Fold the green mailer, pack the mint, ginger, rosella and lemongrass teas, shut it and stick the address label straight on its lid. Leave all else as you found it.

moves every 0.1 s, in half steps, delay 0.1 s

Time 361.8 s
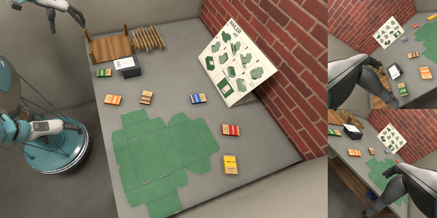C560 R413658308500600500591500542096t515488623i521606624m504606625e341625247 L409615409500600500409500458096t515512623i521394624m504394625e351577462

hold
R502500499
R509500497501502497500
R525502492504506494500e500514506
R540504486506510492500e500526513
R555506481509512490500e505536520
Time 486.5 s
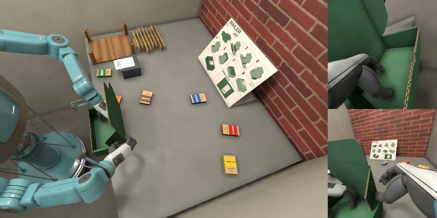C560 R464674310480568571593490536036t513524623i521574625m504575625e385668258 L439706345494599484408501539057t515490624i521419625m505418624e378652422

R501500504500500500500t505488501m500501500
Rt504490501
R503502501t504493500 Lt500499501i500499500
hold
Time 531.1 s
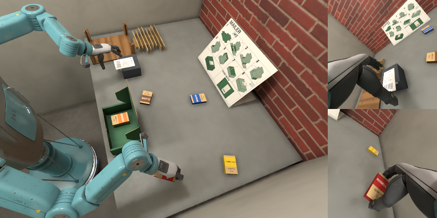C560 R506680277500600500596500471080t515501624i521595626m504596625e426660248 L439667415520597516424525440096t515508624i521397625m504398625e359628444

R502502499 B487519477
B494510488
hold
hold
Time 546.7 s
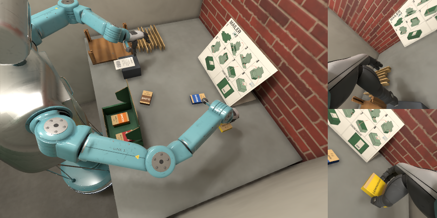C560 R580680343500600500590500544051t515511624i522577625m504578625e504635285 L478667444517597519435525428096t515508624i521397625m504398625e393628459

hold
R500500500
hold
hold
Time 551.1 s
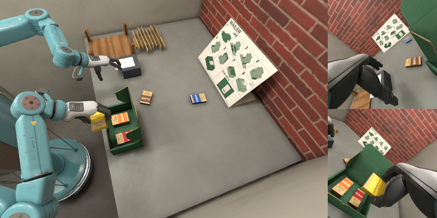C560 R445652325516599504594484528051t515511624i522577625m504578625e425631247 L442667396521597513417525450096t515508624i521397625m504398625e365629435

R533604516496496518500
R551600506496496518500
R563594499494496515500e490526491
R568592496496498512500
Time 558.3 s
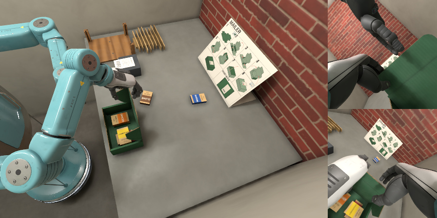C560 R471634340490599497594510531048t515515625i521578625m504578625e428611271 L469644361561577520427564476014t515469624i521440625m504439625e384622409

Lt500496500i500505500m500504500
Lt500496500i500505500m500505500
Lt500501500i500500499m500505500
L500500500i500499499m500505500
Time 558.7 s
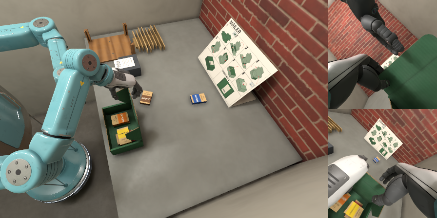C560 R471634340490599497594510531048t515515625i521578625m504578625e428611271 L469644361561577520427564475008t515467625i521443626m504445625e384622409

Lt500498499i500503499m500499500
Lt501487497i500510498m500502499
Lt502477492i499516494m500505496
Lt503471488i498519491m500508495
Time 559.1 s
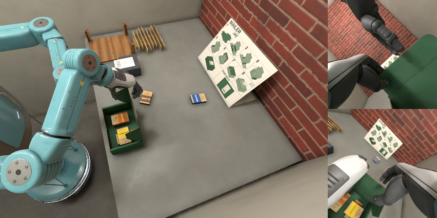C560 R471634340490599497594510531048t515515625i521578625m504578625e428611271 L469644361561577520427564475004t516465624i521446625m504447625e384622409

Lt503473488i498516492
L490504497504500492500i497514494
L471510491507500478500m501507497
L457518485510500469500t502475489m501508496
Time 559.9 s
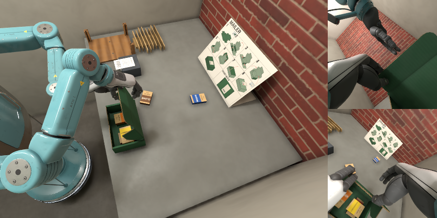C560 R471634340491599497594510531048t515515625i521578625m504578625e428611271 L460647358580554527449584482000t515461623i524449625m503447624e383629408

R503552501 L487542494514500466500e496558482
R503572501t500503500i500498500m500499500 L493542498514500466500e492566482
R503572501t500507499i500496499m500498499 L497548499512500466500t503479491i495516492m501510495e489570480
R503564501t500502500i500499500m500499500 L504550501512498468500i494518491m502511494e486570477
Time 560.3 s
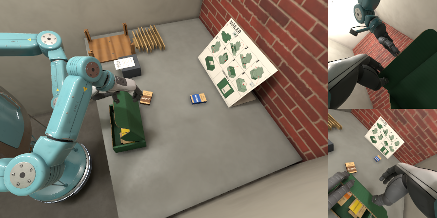C560 R471644340491599496594510531046t515516625i521577625m504578625e429618268 L457652357591530530472595489000t515458622i525448625m503445625e382641405

R502554499501500502500t500499500 L510552503513498470500e485568474
R500544500 L508542504511500477500t503491497i500511496m501507497e484554478
R500536500 L503526501t500499500i501500500m498500500e486534490
R500524500t500502500i500499500m500499500 L500510500t500500499i501499500m498498500e489518499
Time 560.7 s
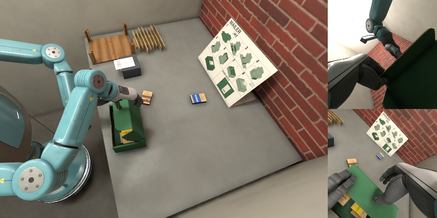C560 R471655340490599497594511532045t515517624i521577625m504577625e429623267 L457658357595509531492600497000t515459623i522446626m505445625e379652401

R500512500t501507500i500496500m500498500 L500506500499498504500t500500499i501499500m499497500e493512504
R499508498499500498500t501511498i500494499m500497499 L488504496498498507500t500498499i500501500m499500500e488518508
L464504487498500511500t500498499i500500499m500499500e477532514
R502506499501500497500t500501500i500502500m500500501 L451502500495504516500t500505500i500493499m500494500e468528536
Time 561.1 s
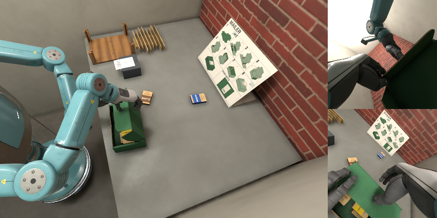C560 R471656340490599497594510532040t515519624i521572625m504575625e429623266 L455660356594512532488599496003t514462623i523444626m503443625e376656403

R502506499m500501501 L455500528492512520500t500510500i500488499m501491500e465506569
Rt500497501 L465498552489520525500t500508501i499492500m501495500e462482593
L471496563488522525500t500509501i499493500m501494500e457466602
L479500556486518528500t501507501m500495500
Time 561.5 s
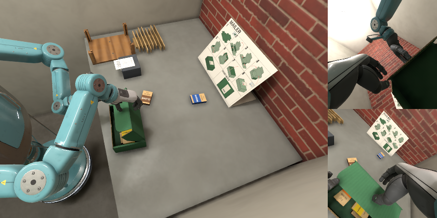C560 R471656340491600497594509532044t515516625i521575625m504576626e429624266 L446660362593529521472596492019t514470623i522435625m504436625e368654420

L491506541485512530500t501506501i499495500m500494500
Rt500502500 L497512528484508535500t500504500m500495500
Rt500503500 L500514525484506535500t500505500i499495500m500495500
L500514525486504534500t500505500i500495500m500495500e483470531
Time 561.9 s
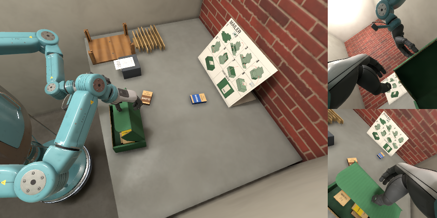C560 R471656340491600497594509532045t515515625i521575625m504576626e429624266 L443662370585551509450585485032t515476624i521430625m504429625e362649431

Rt500504499 L500514525486504534500t500505500i500495500m500495500e485466530
Rt500505499 L503514520484504533500t500505500i500496500m500496500e488470525
L505516513482502534500t500505500i500496500m500496500e493476517
L508514506479502532500t500505500i500496500m500496500e501478508
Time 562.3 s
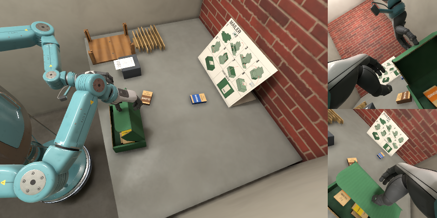C560 R471656340491600497594509532044t515516624i521575625m504576626e429624266 L443666374571571499431569479044t515482624i521424625m504424625e360643436

Rt501505500 L511514502479500532500t500505500i500496500m500496500
L513516500482500534500t500504500i500496500m500496500
L513516500482500534500t500504500i500495500m500495500
L511516501479498532500t500504500
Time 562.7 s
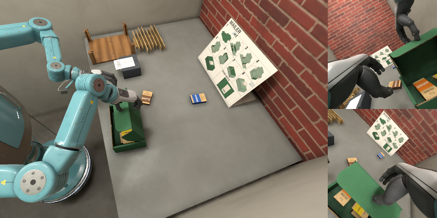C560 R471656340491600497594509532043t515518624i521575625m504576626e429624266 L444670374552585488417547471054t515488624i521419625m504419625e361639436

L511518501479498532500t500505500i500495500m500495500
L511518501479498532500e511480496
L513518502481500532500t501505500i500495500m500495500
L513518502482500534500
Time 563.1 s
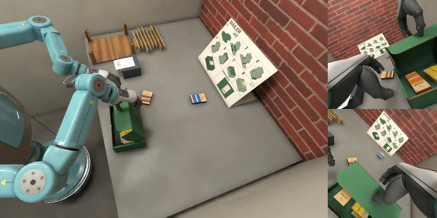C560 R471656340491600497594509532042t515518624i521575625m504576626e429623266 L445673374531592476409522464064t515493624i521413625m504413625e363636435

L513518500480500534500t500505500i500495500m500495500
L514530485483498525500i500497500
L519554457492500513500t500505500i500495500m500495500
L517564450498500505500i500497500e529528461
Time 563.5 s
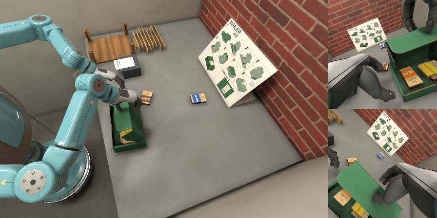C560 R471656340491600497594509532042t515518624i521575625m504576626e429624266 L447679371513593464407498463074t515498624i521408625m504408625e368637430

L510548469t500504500i500496500m501496500
L505538490t500503500
Rt500503500 L501540497
L500536500
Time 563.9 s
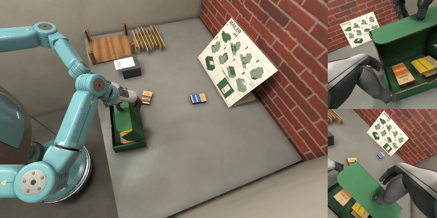C560 R471656340491600497594509532042t515519624i521575625m504576626e429624266 L450689365512593464407498463083t515502624i521405625m504404625e370641427

hold
Rt501501500 L500530500
hold
R504506501 Li499498500
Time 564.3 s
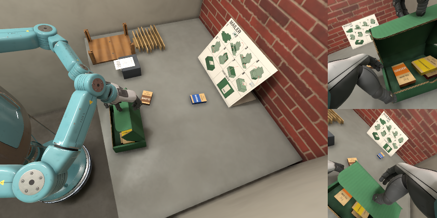C560 R470656340491600497594509532041t515519624i521575625m504576626e429624266 L450689365516592465407502463083t515503624i522405625m505404625e369642427

R503506501499502498500t501503500i500498501m500497500
R493512498501506491500t500504499i500499500m500498499 Li498497500
R483518493505510484500t501509498i500496499m500497499
R478522491506512481500t502514498i499492499m500496499
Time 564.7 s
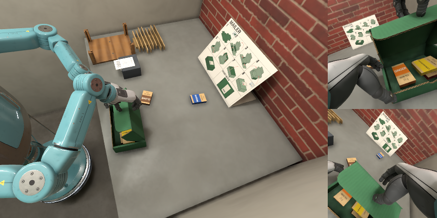C560 R469657339495600498596505529038t514520624i521574625m504573625e428625263 L450689365516592465407502462083t515503624i522405625m505404625e369642427

R476522491507512478500t502513498i499493499
R477526495506508475500t502514497i500491498m500495499e497516473 Li499497500
R481528494506504468500t501505499i500497499m500499500
R481528494507502466500t501502500i500498500m500499500 Li499496500
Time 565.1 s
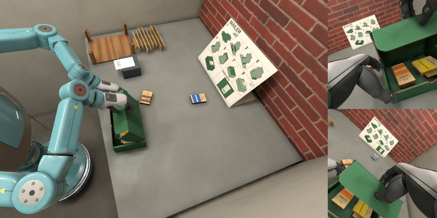C560 R464660338513599503596487523024t515530623i521568624m504569624e428629258 L450689365516592465407502463084t515503624i521405626m505404625e369642427

R481530494509502463500t501499501i500500501
R484530495509502463500t500498501i500501501
R484532495509500463500m500500501
R485532494509500463500t500496501m500501501
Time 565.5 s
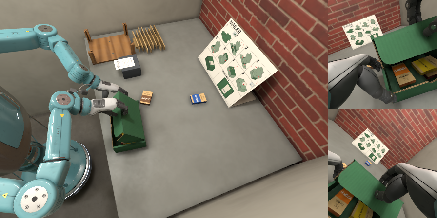C560 R460664337538592509590461520025t515529623i521569625m504569624e426635254 L450689365516592465407502463085t515503624i521402626m505404625e369642427

R486534496509500463500t501493501i500502500m500502501e490532495
R488532496507500466500t501493501 Li498503500
R493522498505500477500t501494501 Li498505500
Li498506500
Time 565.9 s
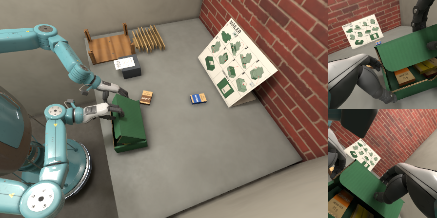C560 R457669336560579514577439518034t515523624i521571625m504571626e424641253 L450690365516592465407502463087t515503624i522398625m505404625e369642427

Li498507501
R503502501 L503502501500500500500i497508501
R503502501500500500500t501499500 Li497509502
Li498509502
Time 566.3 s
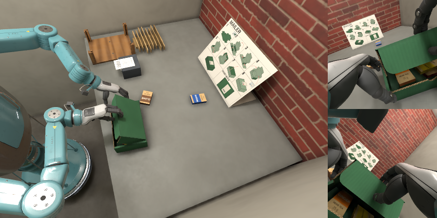C560 R457669336561578514576438518036t515520625i521571625m504571626e424642254 L450690365518592465407504463085t515503624i520401624m505404625e369643427

Rt501500500
Rt501501500 Li500507501
Rt502502500
R504508499501502496500 L497516499499500509500i500506501
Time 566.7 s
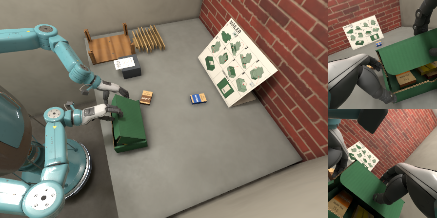C560 R456669336561578514576438518036t514520624i521571625m504571626e424641253 L451689365517592465407503463084t515503624i520404625m505404625e369642427

R503516497502502489500t502502500 L493528498498502513500
R501518497502502489500t502502500 L493532498499502515500i500505501
Rt502502500
Rt501502500 L495532498
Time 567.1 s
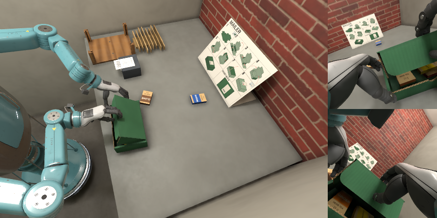C560 R456671336566574515572433516035t515521624i521571625m504572626e424644254 L450689366515592464407501463085t515503624i522403625m505404625e369642426

R507506502499500498500t501503500m500499499
Li498507501
R507504502500500500500i500499500
Rm499499500 Li498508501
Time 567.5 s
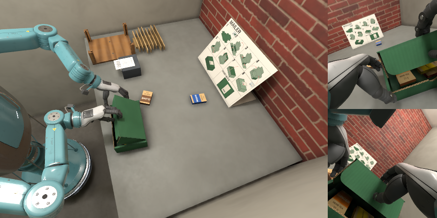C560 R456671336566574515572432516034t515522625i521572625m504572625e424644254 L450689366516592465407501463085t515503624i522403625m505404625e369642427

R506508500501500497500t501502500 Li498508502
R499522498504500486500
R494534496505500477500m500499500 Li497509502
R492538494504500475500t501501500 L497532497
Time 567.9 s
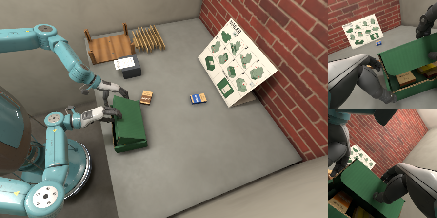C560 R455674336572567517566426515034t516523625i521571625m503572625e422647254 L450689366516592465407501463085t515503624i522402626m505404625e369642427

R494538496505500477500
R497536497504500482500e491522510
R497534497504500486500t500497500i500503500m501502500e493518511 Li498509501
R497532497502502489500m501503499
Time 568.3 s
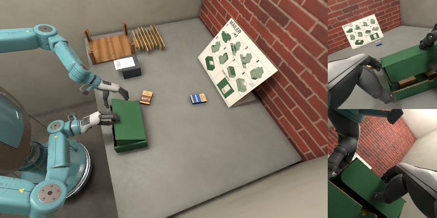C560 R453679335580557519555418513034t516523625i521572625m504572625e420652255 L450689365516592465407502463084t515503624i521403626m505404625e369642427

R497528499t499495499i500504500m501503499 Li498510501
R502520499497500510500t499493500i500504500m500505500
R503512501495500527500t499493500m500505501
R502506499493500534500
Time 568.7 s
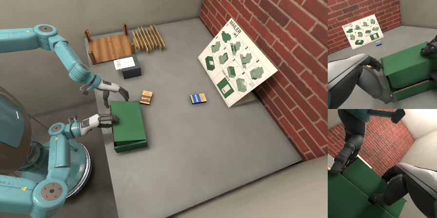C560 R451683335577562518560421514046t515516624i521577625m504578625e420654255 L450689366516592465407502463084t515503624i521404626m505404625e369642427

R498504501491500535500m500501500e508480493
R496502501491500535500t500499500i500499500m500499500
R494504500492500532500t500501500i500499500 L494526496
R491516499495500523500 L494506496
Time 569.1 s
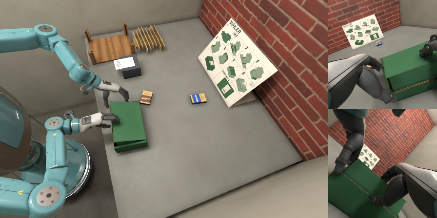C560 R449684335560579514577439518051t515514624i521579626m504580626e421650253 L450689366516592465407501463084t515503624i521403625m505404625e369642427

R491524499496500514500 L494484502
R491528499497500510500 L491466518i498510500
R491528499i500498500m499498499 L490454533i499503500e488466527
R494530500m499497499e497506503 L491452541i501494499e483464531
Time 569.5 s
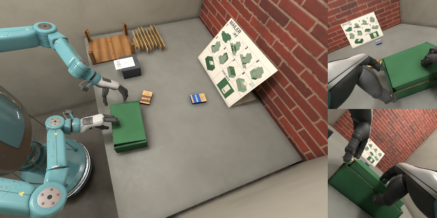C560 R447689334553584512581445519049t515515624i521579626m504580626e420652253 L449683369511593464407497463080t515503624i519413626m505404625e368638429

R496530499 L492458543502500499500t500497500i502494499m500503500
R500524500 L485474543508500493500
L478490548513498489500t500495500i501501500m500504500
R500482500m501497500 L476498548514498487500t500496500i500503500m500501500
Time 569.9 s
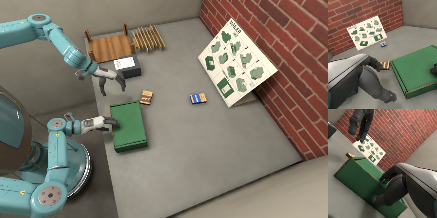C560 R447694334554583512581445519049t515515624i521578626m503579625e420653254 L446677378515594469407503463077t515500624i521407625m505407625e363634436

R500462500 L477498550516498486500t500498500i500502500m500501500
R502466499m501500500 L476498548516498486500t500498500
Ri500501500 L478496548516498486500t500490500i500505500m500504500
Rm500502500 L478498548516498486500t500496500i500504500e460494526
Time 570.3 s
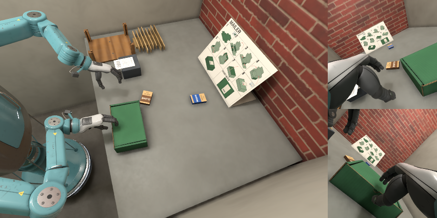C560 R447688334553584512582445519048t515515624i521578626m504577625e420651253 L441676389526595480409517462071t515495624i521410625m505408625e355635442

L476498548516498486500t500495500i500506500m500505500
L476498548516500486500t500498500i500504500m500505500
L478498548516500486500t500495500i500506500m500505500
L479498550516498484500m500505500
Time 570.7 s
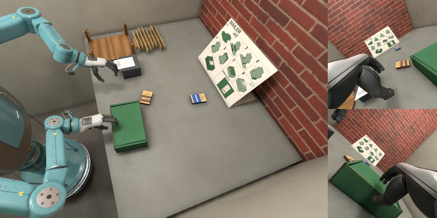C560 R447688334553584512582445519048t515515624i521578626m504578625e420651253 L437676400536593492412531465059t515490624i521417625m505415625e346634447

L477498550516498484500t500496500i500505500m499505500
L477498550516498486500t500496500i500504500m499505500
L478498548516498486500t500496500i500505500m500505500
L478500548516498486500t500496500m500505500e456496515
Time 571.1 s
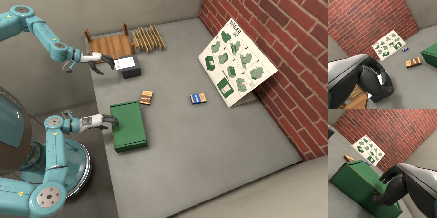C560 R447688334553584512582445519048t515515624i521578626m504578625e420651253 L433675410546589503416544468048t515485624i521423625m504421625e336635451

L477500550516498486500t500496500i500505500m500505500
L477498550516498486500t500496500m500505500
L476498548516498486500t500496500i500505500m500505500
L478498548516498484500t500496500i500504500m500505500
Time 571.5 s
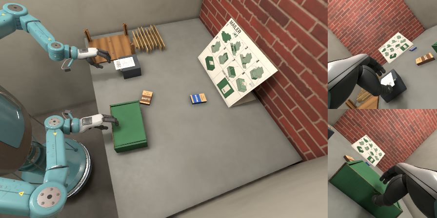C560 R447688334553584512582445519048t515515624i521578626m504578625e421651253 L428674421555582514422556473038t515480624i521428625m504427625e326634453

L483500542514498487500t500496500m500504500
L490500527t500499500m500501500
L497500510503500497500t500493499i500505499m500502499
Lt500498500i501500500m500501500
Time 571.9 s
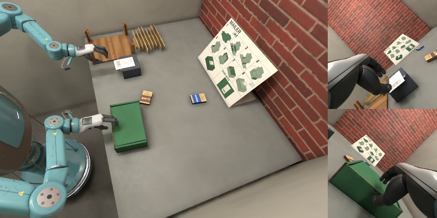C560 R447688334553584512582445519048t515515624i521578626m504578625e420651253 L426674427560578519426563476030t515476624i521432625m504430625e321634454

Lt500496500i500502500m500502500
Lt500502501i500499501m500500501
L503512501504498492500t500500501
L505530502506498481500t500495499i500503499m500502499
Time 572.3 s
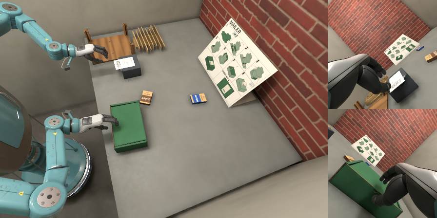C560 R447688334553584512582445519048t515515624i521578626m504578625e421651253 L426674428562576521428565477028t515475625i521432626m504431625e321635454

L508546504507500472500t500497500i500502500m500503500
L507548502509502470500t500495499i500504500m500502500e514542487
L507546502510500469500t500501500i500499500m500500501
L509544501511500471500t500501500i501500500m500501500
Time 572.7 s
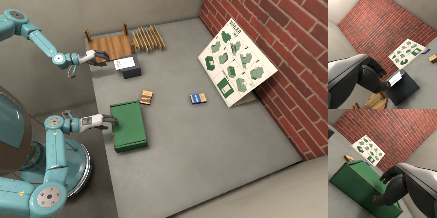C560 R447688334553584512582445519048t515515624i521578626m504578625e421652253 L428683428576560525443580481021t515470624i521435625m504433625e324644451

L519542506509500476500i500499500
L536536511507500483500
L545524514503500490500
L547512513
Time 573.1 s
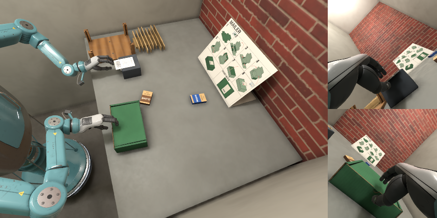C560 R447688334553584512582445519048t515515624i521578626m504578625e421652253 L435690430583549527454587485023t515472624i521434625m504434625e330653446

L533502510
L515500506
hold
Lt500499500i500501500m500501500
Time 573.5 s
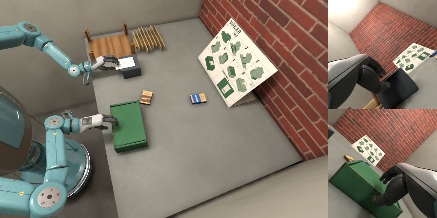C560 R447688334553584512582445519048t515515624i521578626m504578625e421651253 L439691432583548527454587485022t515472624i521434625m504434625e332653445

Lt500496500i500505500m500505500
hold
Lt500496500i500505500m500505500
Lt500496500i500505500m500505500
Li500505500m500505500
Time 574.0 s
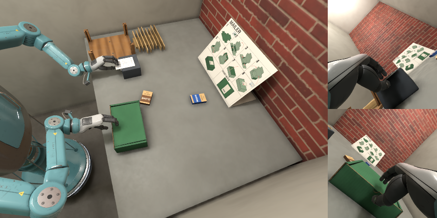C560 R447688334553584512582445519048t515515624i521578626m504578625e421652253 L439691432583548527454587485013t515468624i521440625m504440625e332653445

Lt500496500i500505500m500505500
Lt500496500i500505500m500505500
Lt500496500i500506500m500506500
Lt500496500i500501499m500500499
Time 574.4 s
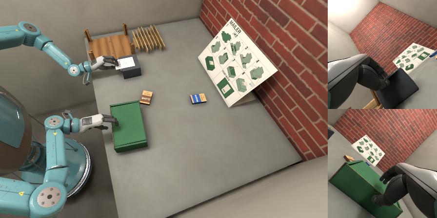C560 R447688334553584512582445519048t515515624i521578626m504578625e421652253 L439690432583548527454588485003t516463624i521445626m504445626e332653445

Lm500499499
Lt500494498i500506498m500504498
Lt501488495i499512496m500508497
Lt502483492i498516494m501510496
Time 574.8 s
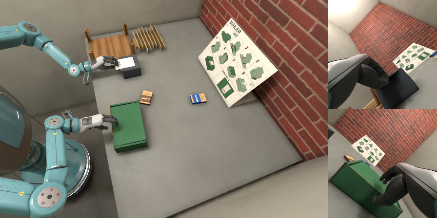C560 R447688334553584512582445519048t515515624i521578626m504578625e421652253 L439690432583548527454588485000t516461624i521446626m504445626e332653445

hold
hold
R508472497497494503500t500501500i500499500m500499500e508474487 L496488499t502484494
R516448492494486506500t500503500i500498500e513452470 L493468498
